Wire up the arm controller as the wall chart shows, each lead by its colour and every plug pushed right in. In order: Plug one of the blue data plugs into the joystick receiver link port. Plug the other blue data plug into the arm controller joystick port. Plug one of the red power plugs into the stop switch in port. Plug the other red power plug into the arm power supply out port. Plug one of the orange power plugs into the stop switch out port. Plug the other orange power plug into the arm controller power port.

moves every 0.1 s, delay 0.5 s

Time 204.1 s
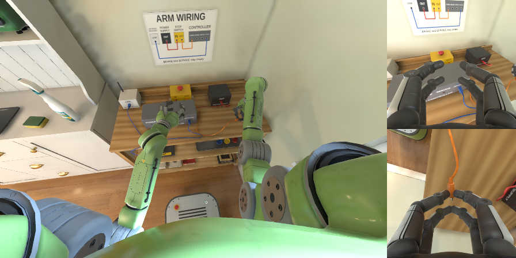C558 R571661367503600508453494588004t518491645i518511646m482504645r482495645e555618289 L477623352519533593598500480028t518522646i518478647m482478647r482522647e447630224

R440488504513484521500
R440488503514485521500
R440488503515486520500
R439488503517487520500
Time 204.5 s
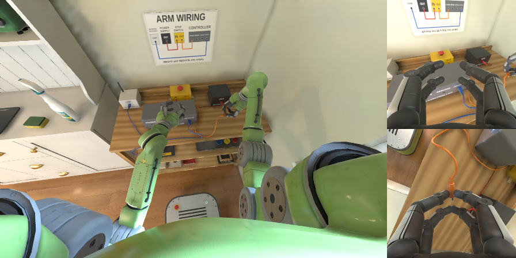C558 R548652369472595516439469573004t518491645i518511646m482504645r482495645e554615287 L477624352519533593598500480028t518522646i518478647m482478647r482522647e447631224

R439488504518488520500
R440488504518489520500
R442488503518491519500 L500500501
R453490502516493515500 L503504514
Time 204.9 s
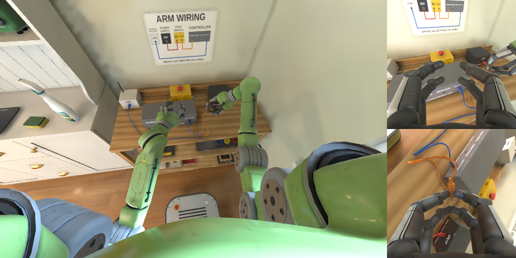C558 R522646371442578523438440550004t518491645i518511646m482504645r482495645e551618283 L477624352519533593598500480028t518522646i518478647m482478647r482522647e447631224

R468493501512496511500 L505508525
R484496501506498507500 L504507521
R495499500 L503505511
hold
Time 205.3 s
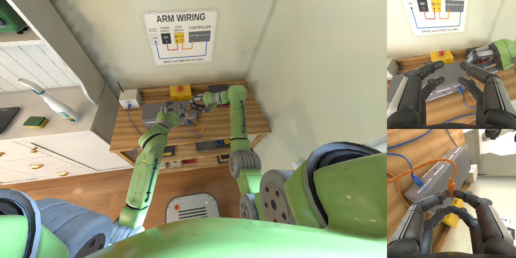C558 R496641373419553527452415522004t518491645i518511646m482504645r482495645e547624281 L477624352519533593598500480028t518522646i518478647m482478647r482522647e447631224

L500500499
hold
hold
hold
